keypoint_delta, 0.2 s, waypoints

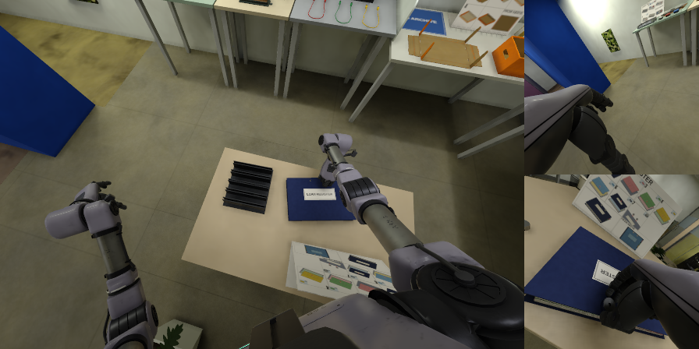R 333 873 310, -1 100 0, -25 0 -97, 25, tips 15 27 124, 22 67 125, 5 65 125, -11 40 66, -27 38 59. L -556 654 169, 0 99 15, 70 11 -70, 96, tips 15 12 123, 26 -105 124, 5 -106 125, -16 -106 122, -40 -102 103. Base. Camera 1702, 0 93 36, 100 0 0

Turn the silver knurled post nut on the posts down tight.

R501501500499500495500500506t500499500i500496500m500495500r500500500l500500500 L500500500t500500500i500500500m500500500
